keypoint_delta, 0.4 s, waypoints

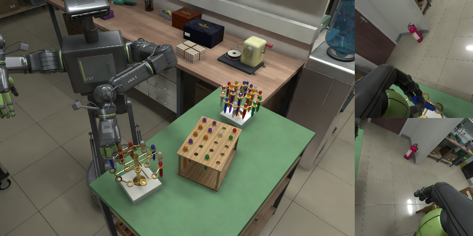R -595 653 776, 0 100 1, 25 1 -97, 96, tips 15 -12 123, 21 106 124, 4 106 125, -13 107 122, -28 104 102. L -254 803 668, 0 100 0, -14 0 99, 10, tips 16 -33 124, 24 -58 126, 6 -58 125, -10 -42 59, -21 -41 53. Base. Camera 1067, 0 68 73, 100 0 0

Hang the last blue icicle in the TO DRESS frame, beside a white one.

R500500500500500500500500500 L497503498502500491500500511t501494498i499503499m500503499r500500500l501500501 B500500500
